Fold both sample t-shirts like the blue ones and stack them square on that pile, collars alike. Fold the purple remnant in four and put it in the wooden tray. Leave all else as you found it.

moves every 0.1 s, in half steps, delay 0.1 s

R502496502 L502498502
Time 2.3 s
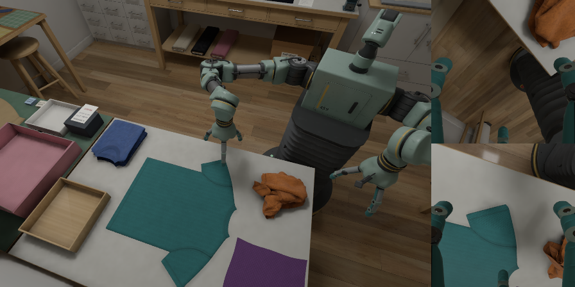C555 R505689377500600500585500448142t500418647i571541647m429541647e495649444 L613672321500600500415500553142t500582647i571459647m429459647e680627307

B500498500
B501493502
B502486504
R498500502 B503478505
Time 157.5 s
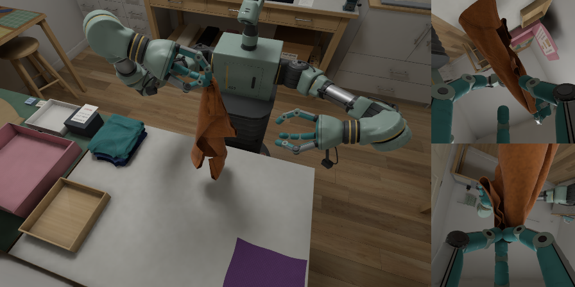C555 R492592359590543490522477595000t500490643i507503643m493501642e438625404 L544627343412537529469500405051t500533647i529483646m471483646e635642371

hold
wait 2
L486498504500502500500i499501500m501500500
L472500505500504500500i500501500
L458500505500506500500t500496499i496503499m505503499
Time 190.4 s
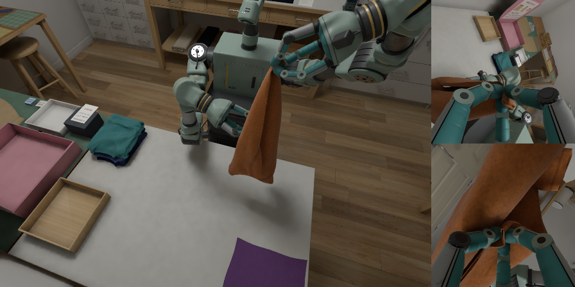C555 R525640356584530454543516589000t500490645i505504643m495504643e473690395 L529575347418557507443418505000t500509643i506497643m496496641e604595379

hold
hold
Lt500479486
hold
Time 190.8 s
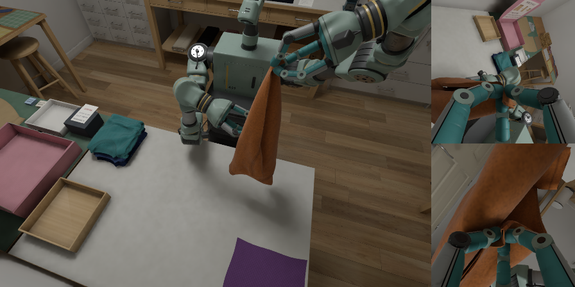C555 R525640355584530454543516589000t500490645i505504643m495504643e473690395 L529575347418557507443418505000t500509643i506497643m496496641e604595379

hold
hold
hold
hold
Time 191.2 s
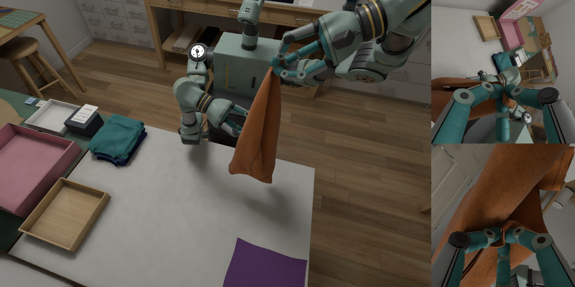C555 R525640355584530454543516589000t500490645i505504643m495504643e473690395 L529575347418557507443418505000t500509643i506497643m496496641e604595379

hold
hold
hold
hold
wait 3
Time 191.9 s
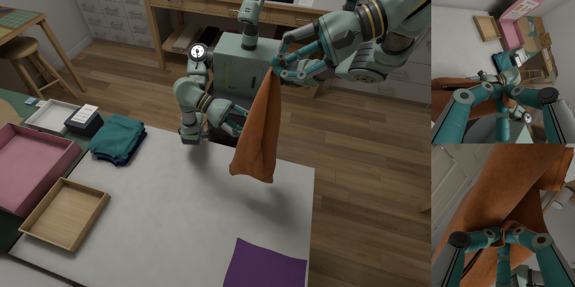C555 R525640355584530454543516589000t500490645i505504643m495504643e473690395 L529575347418557507443418505000t500509643i506497643m496496641e604595379

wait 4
R490498510500502502500 L494498502
R482498518500506502500 L490498500498500500500
R474496525502510502500 L486498498496500500500
R473494529502510502500 L484498498496500502500
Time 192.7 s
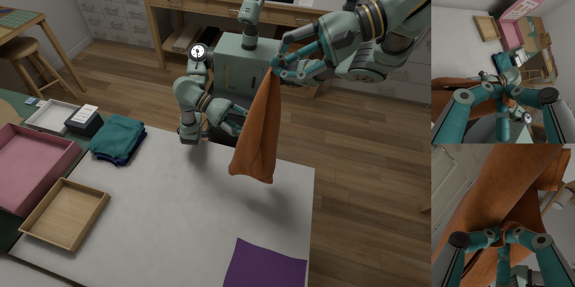C555 R523640356583531453544516588000t500490645i505504643m495504643e471690396 L529575346418557507443418506000t500509643i506497643m496496642e604595379

R471492531502512502500 L482498498494498502500
R471492533502512502500 L482500496
R469490533504514502500 L478500496494498502500
R467490535504514504500 L476500494494500502500
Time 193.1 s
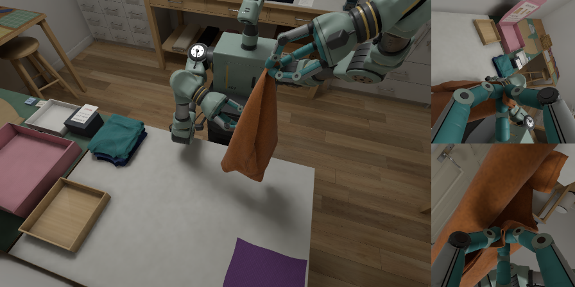C555 R518639361579533448550515585000t500490645i504504643m495504643e462688397 L526575345418557505444418508000t500509643i506497643m496496642e603595379

R465488537504514504500 L472500495494500502500
R465488539504514504500e442472509 L472500493494500502500
R467486539504516502500 L470502493494498504500
R467484539504516502500 L468502493492498504500
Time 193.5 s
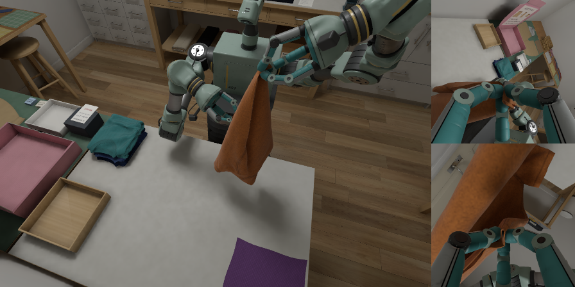C555 R512638366573536442557514581000t500490645i504504643m495504643e450683398 L522576343417556503445417510000t500509643i506497643m496496642e600595378

R467482539504516504500 L466502493492498504500
R467482541504516504500 L462500493492500502500
R467482541504518504500 L460502491492498502500
R469480541506522504500 L458504489490498502500
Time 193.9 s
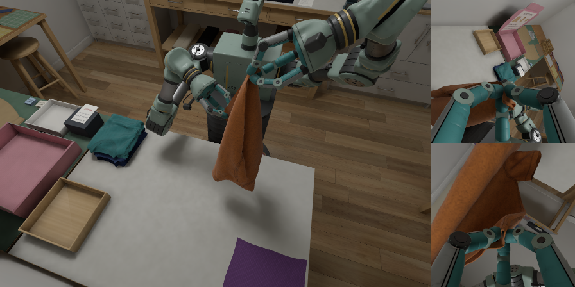C555 R506635373566539435565514575000t500490645i504504643m495504643e439675401 L516576341416554500446417514000t500509643i506497643m496496642e597596377

R471476543508526504500 L454506489488496504500
R475470545508530504500e443396531 L452506489484496504500
R477464546510532502500 L448508489482496502500
R479458548510532502500 L444510487482496502500
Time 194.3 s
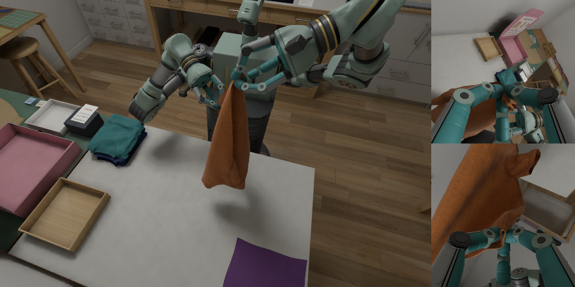C555 R500632380554543428576512564000t500490645i504504643m495504643e426659406 L508577338415552495448417518000t500509643i506497643m496496642e593597375

R479454548510534502500 L440512487482496502500
R479452546510534502500 L436514485482496504500
R481450544510534502500 L434516487482496502500
R481448540510534502500 L436516485482496502500
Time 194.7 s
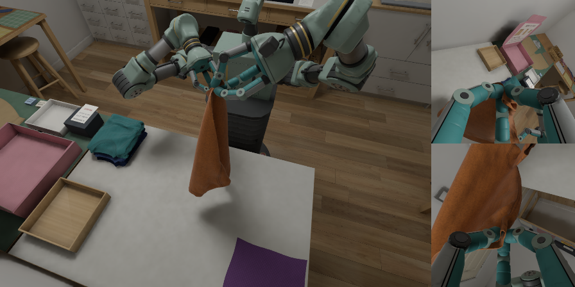C555 R496625387538548421587510548000t500490645i504504642m495504643e418634416 L497580335415550487448419526000t500510643i506497643m496496642e588598374

R483448536510534502500 L436516487482496502500
R481450530508534502500e507404562 L438516485482496502500
R480454524508532502500e513420556 L440518487482496502500
R480456516508532502500e515432550 L446516487482496502500
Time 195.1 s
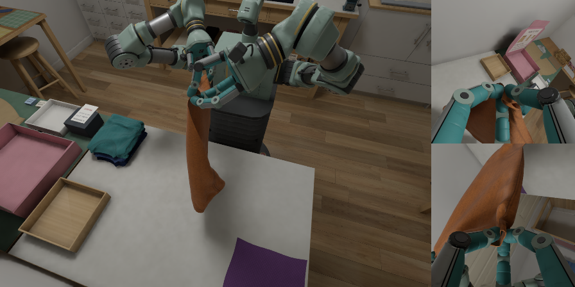C555 R491616393520553418595509529000t500490645i504504642m495504643e417612429 L485583332414548480448421534000t500510643i506497643m496496642e581600372

R480458510510530500500 L448516489484496502500
R482462508508530500500 L450516489484494500500
R482464506508530498500 L452518491486494500500
R482466504506530498500 L454518491486494500500
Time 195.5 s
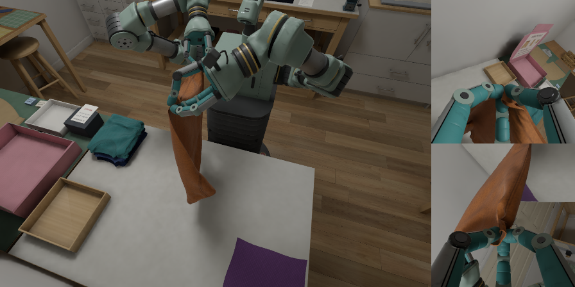C555 R487609395504558418599508510000t500490645i504504642m495504643e420600438 L475586329415545473448425540000t500510643i506497643m496496642e575602372

R482466502506528498500 L456516491486496500500
R484468498506526500500e519458540 L458516491486496500500
R484470496506526500500 L460516491486496500500
R484470494506524500500 L464516493488496500500
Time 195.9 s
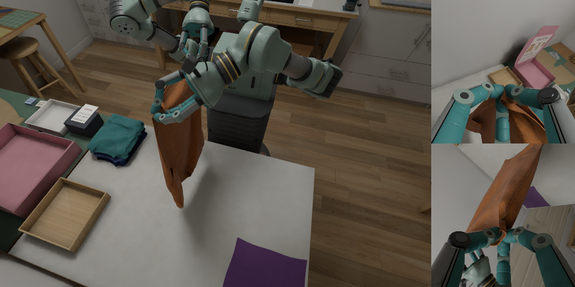C555 R483604396490561421600507493000t500490645i505504642m495504643e423591446 L466590327416542467446429545000t500510643i506497643m496496642e569603372

R486472494506524498500 L466514495488496500500
R488474492506522498500 L468514495490496500500
R488476492504522498500 L470514495490496500500
R488478492504518500500 L472512495490496500500
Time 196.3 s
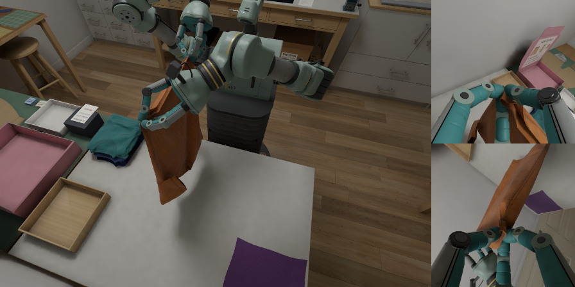C555 R479600394480564426597506478000t500490645i505503642m495504643e428585451 L459593325417540462445432549000t500510643i506497643m496496642e564604372

R490478490504518500500 L476512496490496500500
R492482490502516500500 L480510498492498500500
R496488494502510500500 L488506498494498500500
hold
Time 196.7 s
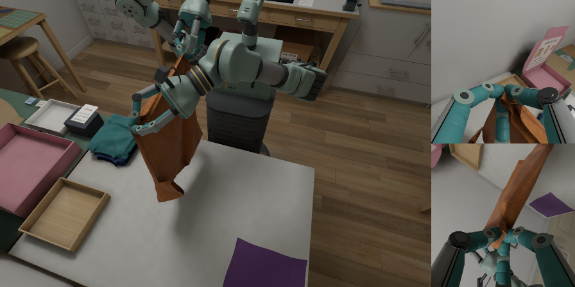C555 R477596392472566431594506468000t500490645i505503642m495504643e431582453 L454595324418538458444435551000t500510643i506497643m496496642e561606372

R502496502
hold
hold
hold
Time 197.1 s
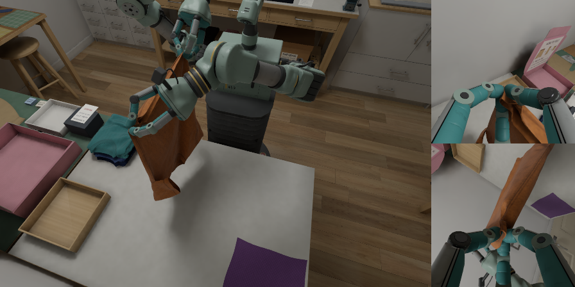C555 R476596392471567432594507466000t500490645i505503642m495504643e432581453 L453596323418537457444436552000t500510643i506497643m496496642e560606372

hold
R506496502 L506498502
hold
hold
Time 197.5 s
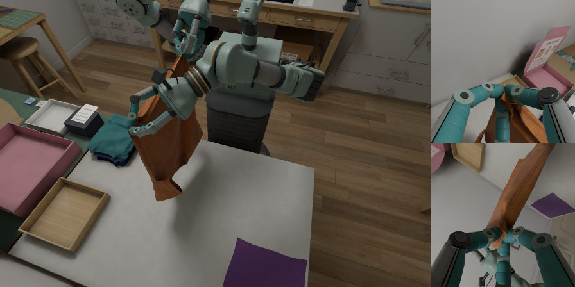C555 R476596392471567431594507466000t500490645i505503642m495504643e432581453 L453596323418537457444436552000t500510643i506497643m496496642e560606372

hold
R504498502
hold
hold
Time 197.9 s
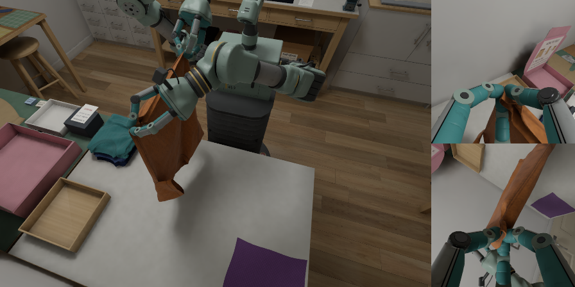C555 R477596392471567431594507466000t500490645i505503642m495504643e432581453 L454596323418537457444436552000t500510643i506497643m496496642e560606372

hold
hold
hold
hold
